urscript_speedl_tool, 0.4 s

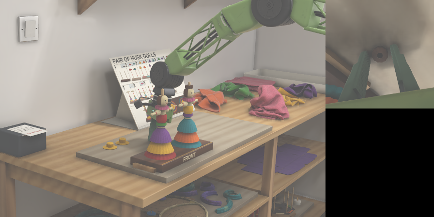R -13 568 1794, -16 98 -7, -41 0 91, 36. Camera 1389, 1 24 97, 100 -3 0

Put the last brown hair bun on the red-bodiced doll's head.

speedl(in_tool([0.000, 0.000, 0.000, 0.00, 0.00, 0.00]), a=5)
rq_move(210)
